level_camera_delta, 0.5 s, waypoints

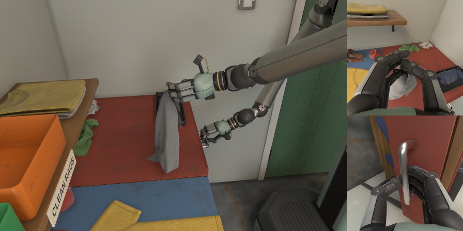R 132 801 1017, -85 52 -6, -52 -85 -4, 0, tips 0 -7 143, 23 4 144, 0 5 145, -23 5 144. L -15 386 752, -92 30 26, 27 0 96, 0, tips 0 3 142, 23 1 143, 0 -14 148, -23 1 143. Base. Camera 1511, -1 54 84, 100 3 0

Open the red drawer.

R517497501500500500500t500521488i500494497m500492497r500493497 L501499500500500500500t500491495i500500500m500514495r500500500 B500500500
